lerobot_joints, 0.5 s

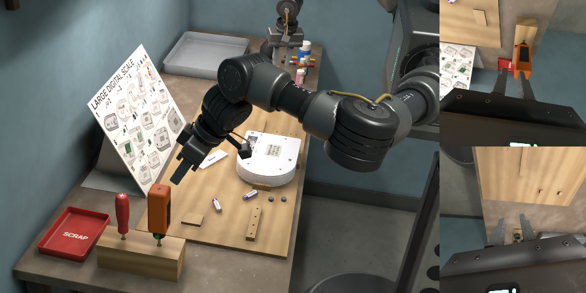R joints 120 35 -124 127 -71 7 -114, 443 -290 200, 4 -13 -99, 94 33 0, 30. L joints 108 68 -99 101 -72 -5 116, 569 488 254, 46 -4 -89, 11 99 1, 23. Torso joints 787. Base. Camera 311 1420 936, 16 -83 -53, -98 -21 5
{"right_j1.pos": 119.9, "right_j2.pos": 35.0, "right_j3.pos": -124.2, "right_j4.pos": 126.5, "right_j5.pos": -70.7, "right_j6.pos": 7.4, "right_j7.pos": -113.6, "right_grip.pos": 27, "left_j1.pos": 108.0, "left_j2.pos": 68.4, "left_j3.pos": -99.0, "left_j4.pos": 101.0, "left_j5.pos": -72.2, "left_j6.pos": -4.8, "left_j7.pos": 115.7, "left_grip.pos": 21, "t1.pos": 787.1, "forward.pos": 0.0, "left.pos": 0.0, "turn_left.pos": 0.0}

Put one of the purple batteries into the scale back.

{"right_j1.pos": 119.9, "right_j2.pos": 35.0, "right_j3.pos": -124.2, "right_j4.pos": 126.5, "right_j5.pos": -70.6, "right_j6.pos": 7.3, "right_j7.pos": -113.7, "right_grip.pos": 27, "left_j1.pos": 102.6, "left_j2.pos": 56.8, "left_j3.pos": -102.8, "left_j4.pos": 102.6, "left_j5.pos": -72.4, "left_j6.pos": 2.3, "left_j7.pos": 104.7, "left_grip.pos": 19, "t1.pos": 787.6, "forward.pos": -0.1, "left.pos": 0.0, "turn_left.pos": 0.0}
